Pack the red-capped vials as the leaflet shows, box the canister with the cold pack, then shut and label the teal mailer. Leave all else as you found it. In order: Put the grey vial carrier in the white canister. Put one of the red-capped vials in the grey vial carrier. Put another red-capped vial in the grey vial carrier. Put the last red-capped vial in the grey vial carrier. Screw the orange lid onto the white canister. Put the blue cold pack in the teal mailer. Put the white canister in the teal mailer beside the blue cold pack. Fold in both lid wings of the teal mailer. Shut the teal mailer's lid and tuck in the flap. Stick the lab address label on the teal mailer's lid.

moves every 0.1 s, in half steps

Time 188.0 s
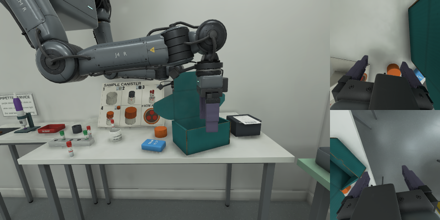C515 R526540351500600500493500400094e436493352 L513558449500600500493500400094e426497473

R500500500500500500460
R499502504500494500460
R496502511500486500460
R492506525500472500500
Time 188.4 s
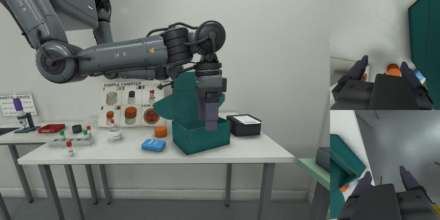C515 R526540353500600500501500400074e436493353 L513558449500600500493500400094e426497473

R487510540500454500460
R485512550500440500469
R483514556500432500500
R482514559500428500500
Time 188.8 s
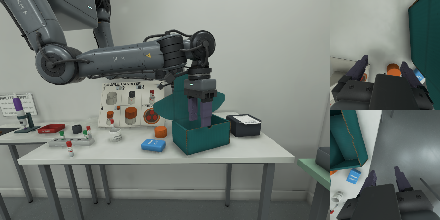C515 R523542362500600500540500408054e433494356 L513558449500600500493500400094e426497473

R481514561500428500500
R480514559500428500500
R480514559502428501500
R482514559502428501500
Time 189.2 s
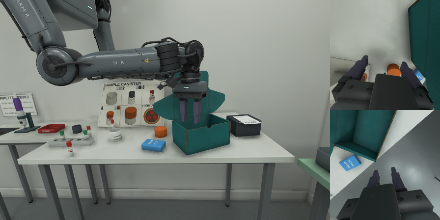C515 R518546377500600500586500450036e431495359 L513558449500600500493500400094e426497473

R482514559500428500500
R482514559500428500500
R480514559500428500500
R483514557500432500500
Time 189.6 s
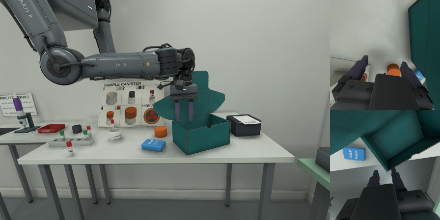C515 R514549389500600500600500496036e430494362 L513558449500600500493500400094e426497473

R485512552502438501500
R488510540502452501500
R492506525500468500500
R496504511500484500500
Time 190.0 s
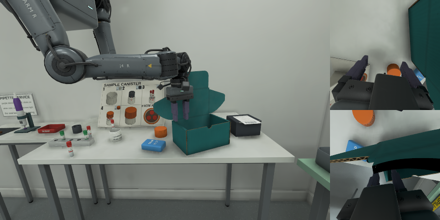C515 R512551398500600500594500535036e432494363 L513558449500600500493500400094e426497473

R499502504
R499500502
R500500500500500500500
R500500500
R498506499
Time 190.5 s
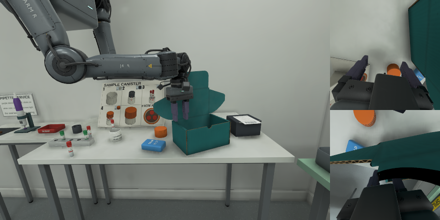C515 R512551398500600500593500536036e432494364 L513558449500600500493500400094e426497473

R497518501
R496536501
R496548499
R498546499
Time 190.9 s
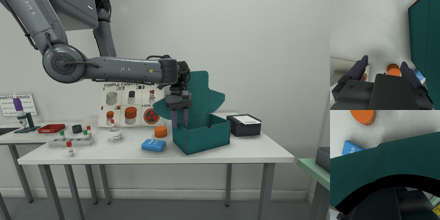C515 R511560398500600500593500536036e433494360 L513558449500600500493500400094e426497473

R500536500
R499522502
hold
hold
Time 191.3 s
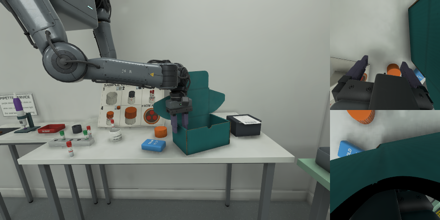C515 R511564399500600500593500536036e435494358 L513558449500600500493500400094e426497473

R500498500500502500472
hold
R500500500
hold
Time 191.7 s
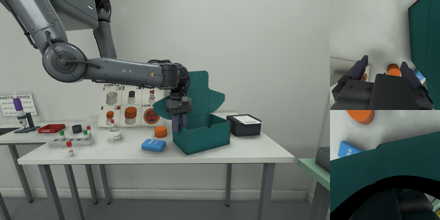C515 R511563399500600500594500535017e435494358 L513558449500600500493500400094e426497473

hold
hold
hold
R505500497501494498497
R512498496501486498500
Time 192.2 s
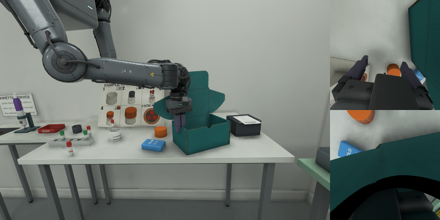C515 R511564399500600500593500537009e435493358 L513558449500600500493500400094e426497473

R522498491500478500500
R531496489500472500500
R535496491500468500500
R535498491500466500500
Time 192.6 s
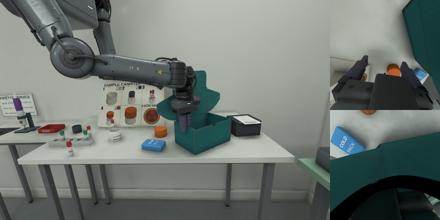C515 R517563396500600500584500555009e442491357 L513558449500600500493500400094e426497473

R537500491500466500500
R539500492501466498500
R540498494501466498500
R541498497500466500500
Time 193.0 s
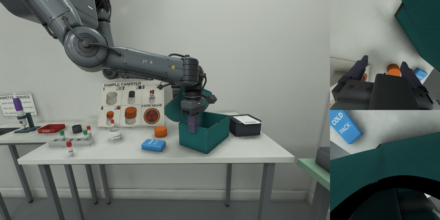C515 R525563395500600500566500575009e452485356 L513558449500600500493500400094e426497473

R542500500502466501500
R542500501502466501500
R536502500500472500500
R530502499501480498525
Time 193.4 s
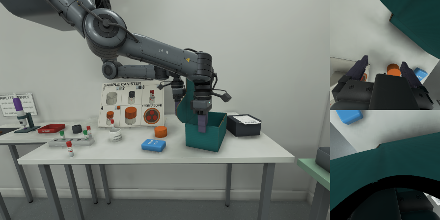C515 R534563395500600500546500589009e464477358 L513558449500600500493500400094e426497473

R516500501501488498500
hold
hold
R500500500500500500500
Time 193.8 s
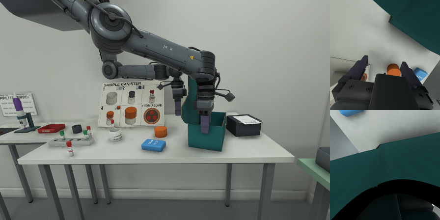C515 R536563395500600500541500591033e466475359 L513558449500600500493500400094e426497473

hold
hold
R500492500
R500482500
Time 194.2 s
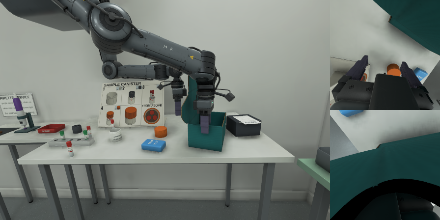C515 R536563395500600500541500591034e466475358 L513558449500600500493500400094e426497473

R500464500
R500444500
R500446500
R500460500
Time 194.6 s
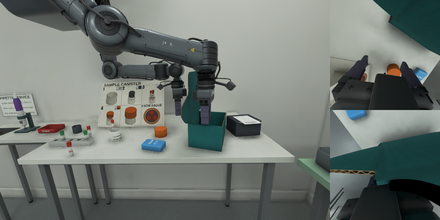C515 R536554395501600500541500591034e465476358 L513558449500600500493500400094e426497473

R500478500
hold
hold
Re495504503
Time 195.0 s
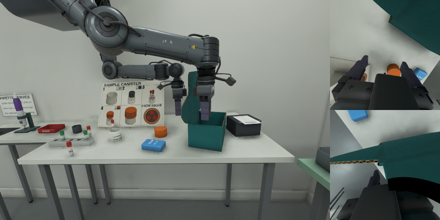C515 R536550395500600500541500591034e465476358 L513558449500600500493500400094e426497473

Re487510506
Re480516510
Re475520511
Re475520513
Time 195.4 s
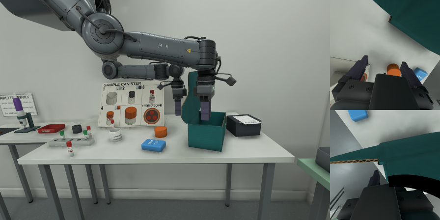C515 R536550395500600500541500591034e461479360 L513558449500600500493500400094e426497473

Re475516511
R497498497500502500504e477516507 L496498499500502500476
R493496489500510500500e478516503 L488498498500504500500
R487492477500522500500 L472496497500510500500
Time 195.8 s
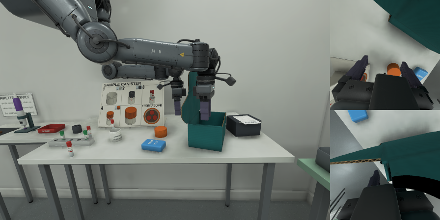C515 R536549394500600500544500590034e456483362 L512557449500600500491500400094e425498473

R476486460500538500500 L449492493500516500500
R464482444500552500500 L430488489500522500500
R454478431500564500500 L416486486500530500500
R446476429500572500500 L410486486500532500500
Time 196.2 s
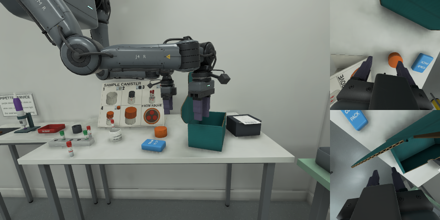C515 R528545382500600501574499567038e443490361 L498555447500600500474500403070e412498477

R435482438499576502500 L406484485500532500500
R424490451499576502500 L410484486499532502500
R415496465498576499500 L419486490499528502500
R408498473498576499500 L436490491500522500500
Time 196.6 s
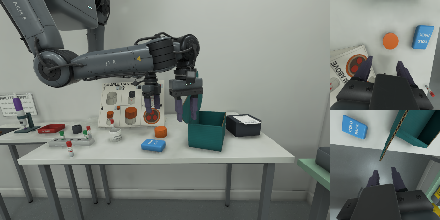C515 R514542371500600501597500522038e424496361 L480552444500600500454500411070e397495484

R404500478499574502500 L458494494500516500500
R405500482501574503500 L478496497
R408500492500576500500 L492498497499502502500
R410502510500576500500
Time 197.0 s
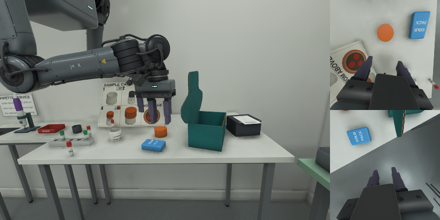C515 R491542367501600500591500458038e401498358 L472550443500600500446500416070e393494487

R413502527499574502500 L500500500
R419500540501572503500
R430500540502564501500
R444502534500550500500
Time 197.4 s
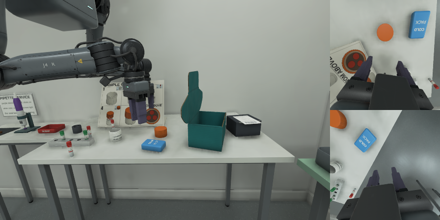C515 R475542373500600500561500421038e386495348 L472550443500600500446499416070e393494486

R463502521500534500500
R481500513502520501500
R491500508
hold
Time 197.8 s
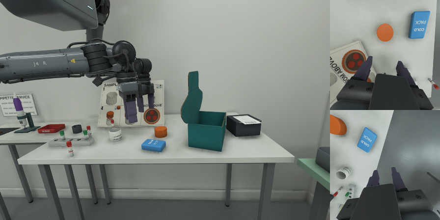C515 R467542378500600501541500409038e383494344 L472550443500600500446499416070e393494486

hold
R501500498
hold
B499500502
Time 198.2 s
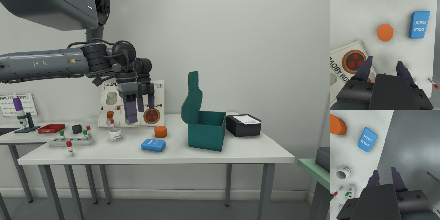C515 R467542378500600501542500409038e383494344 L472550443500600500446499416070e393494486

B496500510
B491500522
B486499535
B481499547
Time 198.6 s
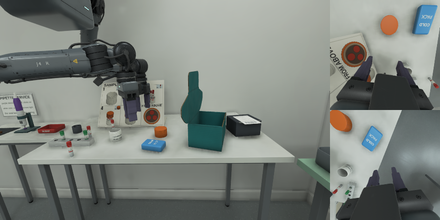C515 R466542383500600501549500413038e384494343 L465550448500600500453499412070e385494486

B477499557
B474498565
B472498570
B470498573
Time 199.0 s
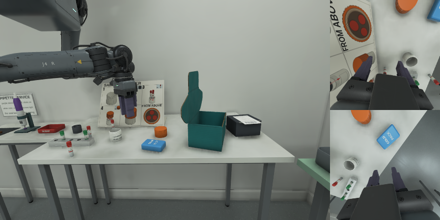C515 R459542396500600500566500424038e387494341 L445550460500600499472499404070e360494480

B470498574
B471498572
B473498568
B475498562
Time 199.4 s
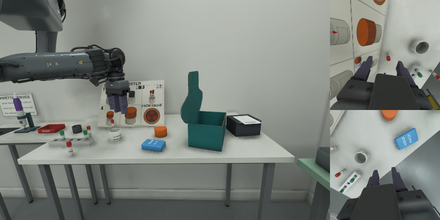C515 R449542408500600500580500440038e391494338 L422550468500600499493499400070e334494469

B479498554
B483499543
B488499531
B493500518
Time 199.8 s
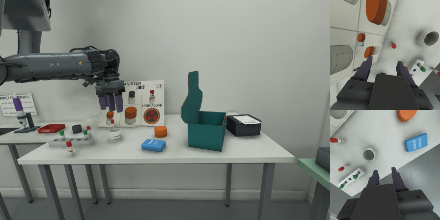C515 R442542414500600500587500451038e394494337 L408550469500600499506499400070e319494459

hold
hold
hold
hold
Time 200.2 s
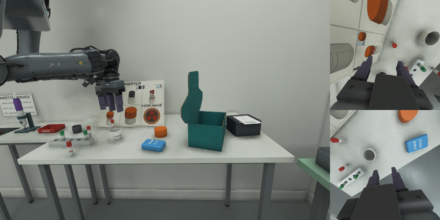C515 R442542414500600501587500451038e394494338 L408550470500600499506499400070e318494458

hold
hold
R491504497 L490504499500498500500
R478508490 L474508495500494500500
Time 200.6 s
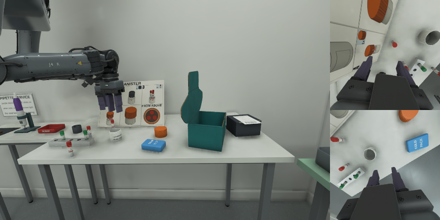C515 R441543414500600501587500451038e394494337 L407551469500600500507500400070e318494458

R458516481 L448514493500490500500
R441524476500502500500 L427522490500488500500
R426530471 L413528488500484500500
R420532467500502500500 L407528488500482500500
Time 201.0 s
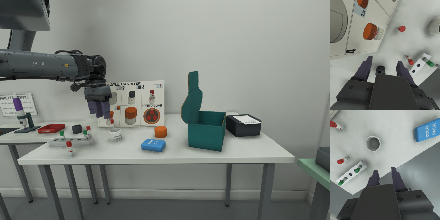C515 R427548408500600500587500450038e394490325 L390556467500600499518500402070e303488459

R419532466 L403528486500482500500
R416532467500502500500 L405530487500482500500
R415532469 L413528489500482500500
R418532468499502502500 L425522491502484501500
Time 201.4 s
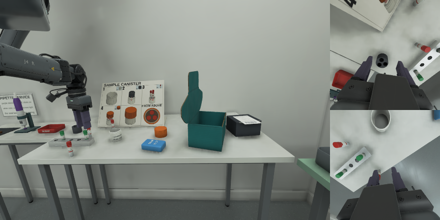C515 R411555401501600500586499449038e408484312 L372561465500600499530499405070e287476461

R424530470 L446516492502490501500
R432526475 L465510497500494500500
R456518481 L486504497
R472510488 L496502499
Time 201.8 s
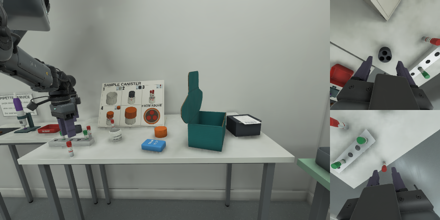C515 R397560395500600500586499448038e424482312 L364564463500600500535500406070e281471462

R484504497
hold
R500500500500502500500
hold
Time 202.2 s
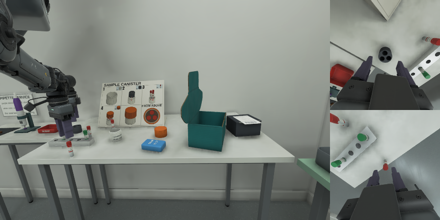C515 R395561395500600500585500448038e425482313 L363564464500600500535500406070e281471462

hold
L501510498
L501522498
L501538498
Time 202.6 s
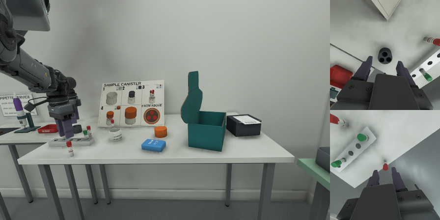C515 R395561395500600500585500448038e425482313 L363567463500600500535500406070e282471462

L503548499
L502540501
L500526500
L498514499
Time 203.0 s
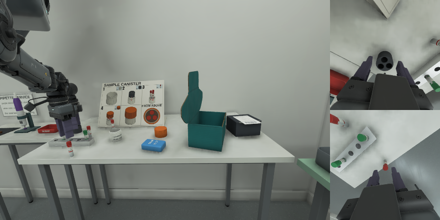C515 R395561395500600500585500448038e425482313 L364575463500600500535500406070e285475462

hold
L500500500
L500500500500500500474
L500500500
hold
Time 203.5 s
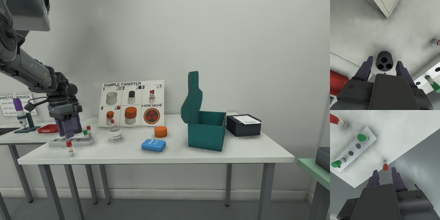C515 R395561395500600500585500448038e425482313 L364576463500600500535500406060e285475462

hold
hold
hold
L500498500
L500488500500500500496
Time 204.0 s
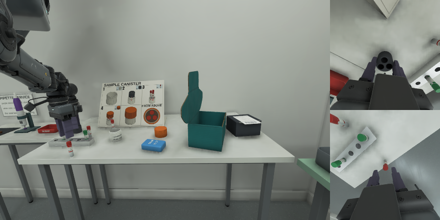C515 R395561395500600500585500448038e425482313 L364575463500600500535500406047e285475462

L500472500
L504448499
L512430496
L535428482500502500500
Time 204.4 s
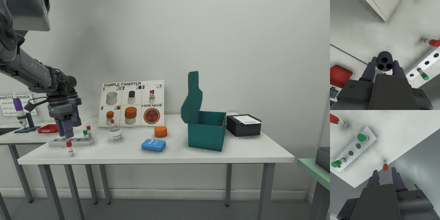C515 R395561395500600500585500448038e425482313 L365565463500600500535500406047e283472463

L561436470
L578454463500504500500
L586468459500506500500
L589480454500506500500
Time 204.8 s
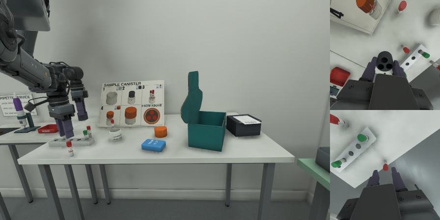C515 R395561395500600500585500448038e426482313 L383553454500600501532501405047e295481479

L592490453498504499500
L594496454498504499500
L592498453498504499500
L591500455500506500500
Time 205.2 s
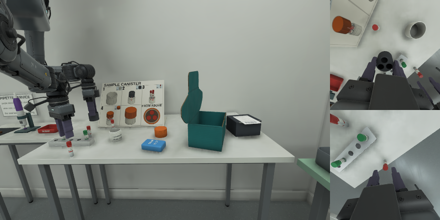C515 R395561395500600500585500448038e426482313 L403552444500600500529500404047e316492476

L591504457
L591510457500504500500
L589514456498506499500
L581520460
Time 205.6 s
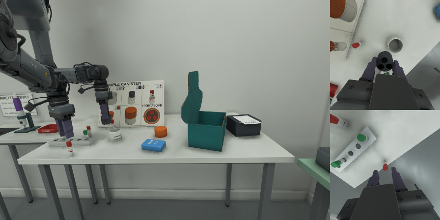C515 R395561395500600500585500448038e426482313 L423555434500600500525500403047e337498468

L571524465500504500500
L546522477
L523518489
L505512497
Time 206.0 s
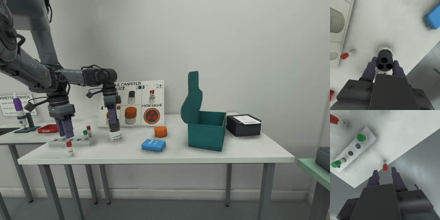C515 R395561395500600500585500448038e426482313 L432559430499600500523500403047e348498462

L501504498
L500500500
hold
R500502500 L500502500
R500508500 L500510500
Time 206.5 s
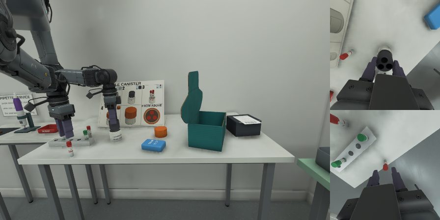C515 R395561395500600500585500448038e425482313 L432560430500600500524500403047e348498462

R503516499 L500518500
R503530499 L499530502
R503538499 L500540500
R500534500 L500536500
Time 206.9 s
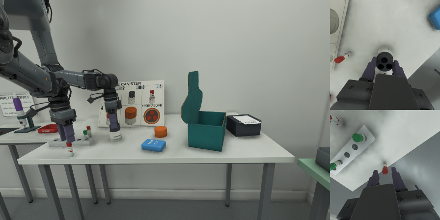C515 R396567395500600500585500448038e423483313 L432567430499600500524500403047e349498461

R500522500 L500526500
R500510500
L500504500
L500500500
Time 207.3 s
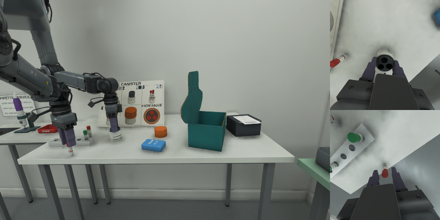C515 R396570395500600500585500448038e422484314 L432570430500600500524500403047e349498461

R500500500500500500475 L500500500500500500510
hold
hold
hold
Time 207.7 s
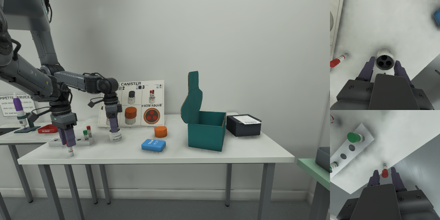C515 R396570395500600500585500448028e422484314 L432570430500600500524500403057e349498461

hold
hold
L500498500
L500488500
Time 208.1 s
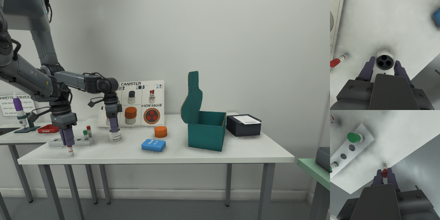C515 R396570395500600500585500448016e422484314 L432570430500600500524500403057e349498461

R500498500500500500495 L497474501500502500481
R500488500 L482456504500504500500
R500476500 L463448511500510500500
R500454500 L433468517500518500500
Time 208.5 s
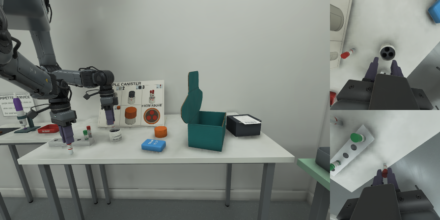C515 R396567394500600500585500448016e423483313 L428561431500600500520500402038e344498464

R503434503 L409492524500524500500
R516426514 L398502527500526500500
R531432532 L400504527500526500500
R553460550500500500500 L409504526500524500500
